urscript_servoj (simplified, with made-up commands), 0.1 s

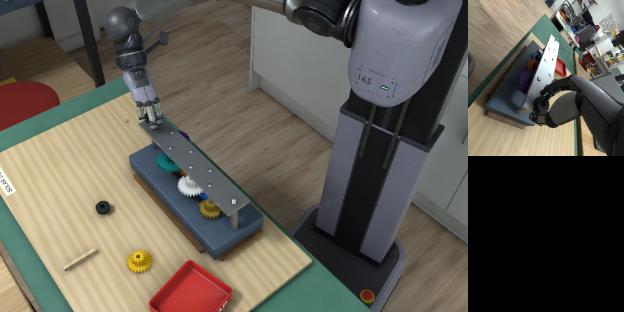R joints 149 96 36 96 -64 -75 -60, 412 -368 1008, -1 -1 -100, 50 87 -1, 36, tips 13 15 104, 19 63 105, 5 63 105, -9 34 54. Torso joints 815. Base. Camera 929 239 1730, -54 -40 -74, -60 80 1
servoj([2.5936, 1.6729, 0.6212, 1.6778, -1.1117, -1.3157, -1.0546])
rq_move(142)
set_thumb([0.013, 0.015, 0.104])
set_index([0.019, 0.063, 0.105])
set_middle([0.005, 0.063, 0.105])
set_ring([-0.009, 0.034, 0.054])
set_torso([0.815])
set_base([0.000, 0.000, 0.0000])

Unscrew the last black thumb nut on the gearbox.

servoj([2.5076, 1.8987, 0.8284, 1.9531, -1.5687, -1.2076, -0.3161])
rq_move(144)
set_thumb([0.012, 0.015, 0.104])
set_index([0.020, 0.062, 0.105])
set_base([0.000, 0.000, -0.0004])
